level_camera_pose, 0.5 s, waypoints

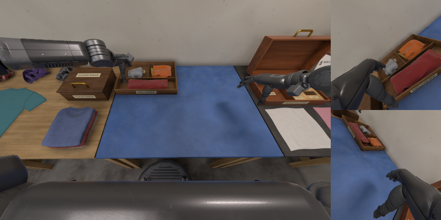R 395 392 347, -4 100 8, -47 -9 88, 96, tips 15 -12 123, 21 105 124, 4 107 125, -13 107 122, -28 104 102. L -208 388 500, 1 99 15, -7 15 -99, 96, tips 15 12 123, 21 -104 125, 4 -106 126, -13 -106 122, -28 -103 103. Base. Head 0 54. Camera 555, 0 84 55, 100 0 0
R599598337496600508453491588096t500500500i500500500m500500500r500500500l500500500 L448597375501599515493515401096t500500500i500500500m500500500r500500500l500500500 B500500500 E500500

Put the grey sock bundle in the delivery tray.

R598596335496600508455491589096l500499500 L447595357502599512488512401096t500500501i500499500l500498499
